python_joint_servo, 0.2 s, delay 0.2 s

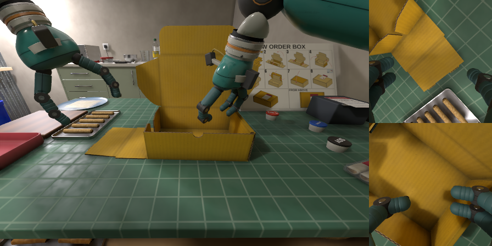R joints 74 44 -47 108 58 -92 120, 522 -81 78, 28 14 -95, 60 -79 6, 48, tips 0 -33 129, 12 32 130, -12 32 130. L joints 78 76 -54 106 100 -72 -4, 498 209 120, 6 -37 -93, -63 70 -32, 99, tips 0 59 146, 12 -57 147, -12 -56 146. Torso joints 431. Base. Head 0 26. Camera 195 0 218, 90 0 -43, 0 -100 0
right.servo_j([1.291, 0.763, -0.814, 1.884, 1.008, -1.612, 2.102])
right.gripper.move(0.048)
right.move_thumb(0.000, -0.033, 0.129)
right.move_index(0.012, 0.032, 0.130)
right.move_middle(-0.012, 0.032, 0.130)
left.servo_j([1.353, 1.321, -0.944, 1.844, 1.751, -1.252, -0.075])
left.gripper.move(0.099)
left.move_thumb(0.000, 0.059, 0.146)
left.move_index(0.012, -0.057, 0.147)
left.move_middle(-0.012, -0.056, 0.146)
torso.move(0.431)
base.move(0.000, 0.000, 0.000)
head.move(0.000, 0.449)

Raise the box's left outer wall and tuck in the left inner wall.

right.servo_j([1.278, 0.687, -0.919, 1.749, 0.967, -1.509, 1.944])
left.servo_j([1.355, 1.292, -0.962, 1.829, 1.709, -1.259, -0.135])
left.gripper.move(0.071)
left.move_thumb(0.000, 0.049, 0.145)
left.move_index(0.012, -0.037, 0.138)
left.move_middle(-0.012, -0.036, 0.135)
head.move(0.002, 0.448)
